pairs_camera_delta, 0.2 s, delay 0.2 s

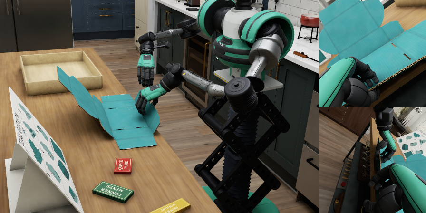R -47 -105 1867, -3 97 26, 4 26 -97, 30, tips 15 24 125, 21 69 126, 4 70 125, -12 70 122, -28 72 109. L -59 16 1693, -19 85 49, 97 7 25, 11, tips 15 -34 124, 23 -60 125, 4 -60 125, -12 -59 119, -26 -59 109. Base. Camera 1552, 2 -92 -39

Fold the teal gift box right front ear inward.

R: thumb thumb_x=+0 thumb_y=-1 thumb_z=+0 index index_x=+0 index_y=+0 index_z=+0 middle middle_x=+0 middle_y=+0 middle_z=+0 ring ring_x=+0 ring_y=+0 ring_z=+0 little little_x=+0 little_y=+0 little_z=+0 | L: position x=+0 y=-4 z=-2 rotation rx=-0.4 ry=+0.4 rz=+0.9 grip=+6 thumb thumb_x=+0 thumb_y=+3 thumb_z=+1 index index_x=-2 index_y=-3 index_z=+1 middle middle_x=+0 middle_y=-3 middle_z=+0 ring ring_x=-1 ring_y=-4 ring_z=+2 little little_x=-1 little_y=-6 little_z=+0 | base forward=+0 left=+0 turn_left=+0.0
